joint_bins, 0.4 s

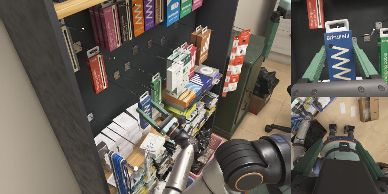R joints 162 -6 -113 58 -15 108 -119, 281 48 604, 0 0 -100, 0 -100 0, 80. L joints -7 36 -17 117 -78 -72 -91, 449 421 304, 67 66 35, 70 -71 0, 59. Torso joints 373. Camera -234 461 930, 76 -5 -65, -11 -99 -5

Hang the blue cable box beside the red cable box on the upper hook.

128 127 128 127 128 129 128 255 114 137 135 164 138 118 106 181 127
